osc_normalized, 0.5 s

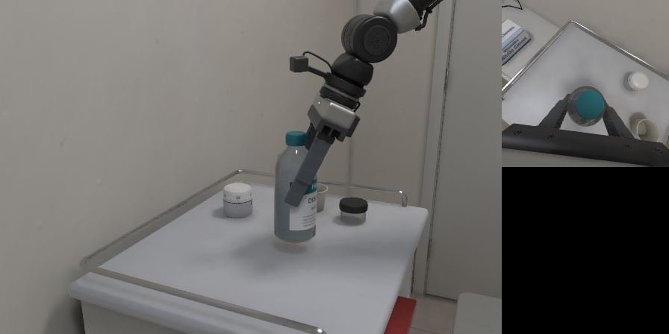R 543 274 1030, 38 19 -91, 44 -90 0, 69. Camera 256 998 1307, 43 -85 -29, -89 -45 -1

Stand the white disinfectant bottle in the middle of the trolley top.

[0.219, -0.119, -0.030, 0.000, 0.000, 0.000, -0.02]
